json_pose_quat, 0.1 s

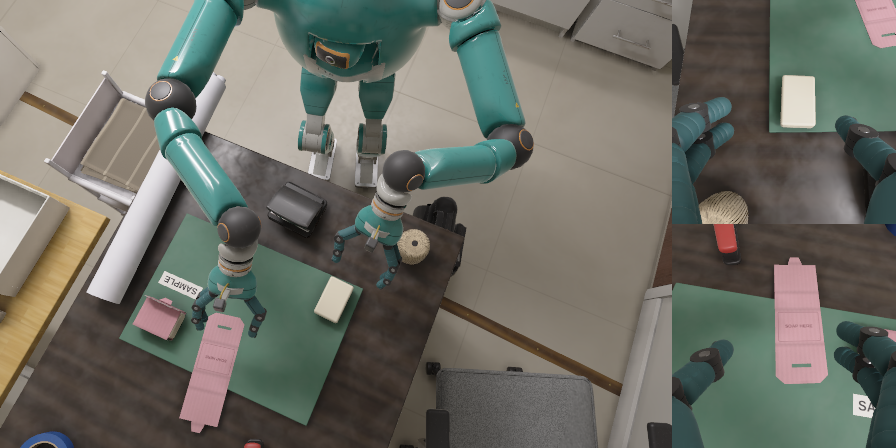R 787 -160 978, 68 -12 -73, -9 -99 9, 84, tips 0 -51 145, 12 50 147, -12 50 147. L 645 88 999, 60 -21 -78, -34 -94 -1, 85, tips 0 52 146, 12 -50 147, -12 -50 147. Base. Camera 820 50 1919, -27 -2 -96, -12 99 1
{"right": {"position": [0.787, -0.160, 0.978], "rotation": [0.056, 0.929, -0.026, 0.366], "gripper": 0.084, "thumb": [0.000, -0.051, 0.145], "index": [0.012, 0.050, 0.147], "middle": [-0.012, 0.050, 0.147]}, "left": {"position": [0.645, 0.088, 0.999], "rotation": [0.054, 0.928, -0.162, 0.330], "gripper": 0.085, "thumb": [0.000, 0.052, 0.146], "index": [0.012, -0.050, 0.147], "middle": [-0.012, -0.050, 0.147]}, "base": [0.000, 0.000, 0.000]}

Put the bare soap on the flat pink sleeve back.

{"right": {"position": [0.787, -0.159, 0.979], "rotation": [0.057, 0.929, -0.026, 0.366], "index": [0.012, 0.051, 0.147], "middle": [-0.012, 0.051, 0.147]}, "left": {"position": [0.645, 0.089, 0.999], "rotation": [0.055, 0.928, -0.162, 0.330], "index": [0.012, -0.051, 0.147], "middle": [-0.012, -0.051, 0.147]}, "base": [0.005, -0.014, -0.006]}
